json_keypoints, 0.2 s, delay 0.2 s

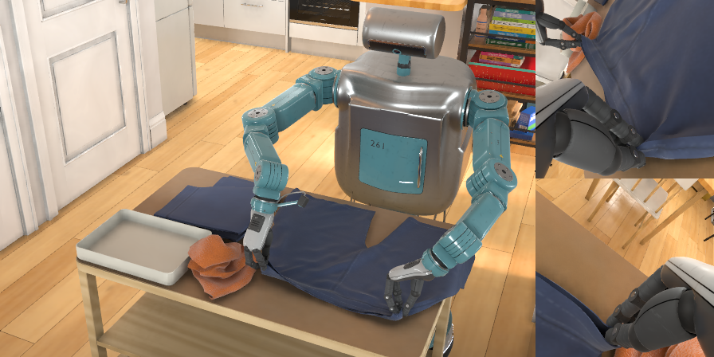R 697 -162 852, -20 3 -98, 97 -13 -20, 0, tips 15 38 126, 22 50 126, 4 50 126. L 693 185 829, 21 0 -98, 0 100 0, 0, tips 16 -37 126, 23 -51 126, 5 -50 127. Base. Camera 1942 439 1829, -80 -38 -47, -43 91 0
{"right": {"points": [720.5, -165.8, 969.8, 687.3, -161.2, 854.2, 706.7, -163.8, 850.2], "thumb": [14.9, 38.2, 125.8], "index": [21.7, 50.1, 125.6], "middle": [4.2, 50.1, 126.2]}, "left": {"points": [667.9, 185.2, 946.6, 692.9, 195.3, 829.2, 692.9, 175.3, 829.2], "thumb": [15.5, -36.7, 125.9], "index": [23.3, -50.8, 125.9], "middle": [4.6, -50.2, 127.2]}, "base": [0.0, 0.0, 0.000]}

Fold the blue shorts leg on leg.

{"right": {"points": [731.4, -167.7, 943.3, 695.7, -161.4, 828.4, 714.9, -164.7, 824.0], "thumb": [15.8, 54.0, 120.1], "index": [20.4, 40.7, 122.3], "middle": [4.6, 44.6, 123.5]}, "left": {"points": [667.9, 185.5, 946.6, 692.9, 195.6, 829.2, 693.0, 175.6, 829.2], "thumb": [16.2, -56.5, 119.0], "index": [20.3, -38.8, 121.1], "middle": [4.9, -42.1, 123.1]}, "base": [-0.1, 0.0, 0.000]}
